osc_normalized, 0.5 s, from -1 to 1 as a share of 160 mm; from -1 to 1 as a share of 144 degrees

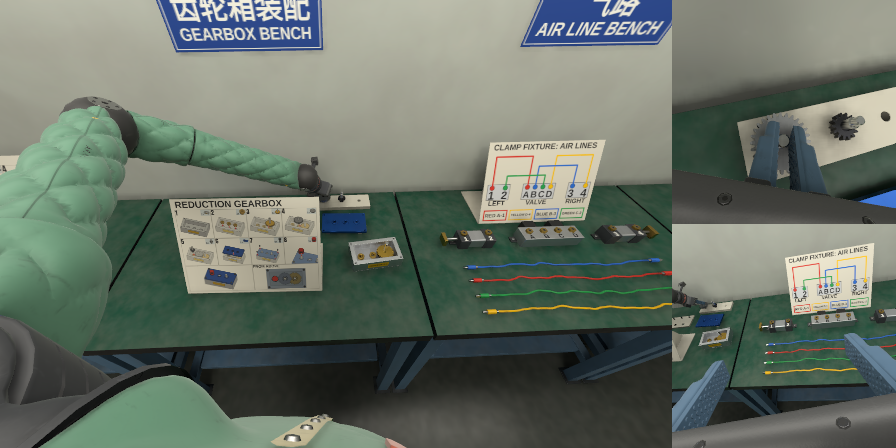R 421 -583 1372, 77 40 -50, 46 -89 1, 110. L 912 298 885, 61 -7 -79, -12 -99 0, 11. Base. Head 16 47. Camera 138 20 1590, 65 19 -74, 28 -96 0

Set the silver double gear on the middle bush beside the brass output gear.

[-0.002, 0.000, 0.001, 0.000, 0.000, 0.000, -1.00, -0.138, -0.238, 0.339, 0.000, 0.001, 0.004, 1.00, 0.000, 0.000, 0.000, 0.000, 0.000]
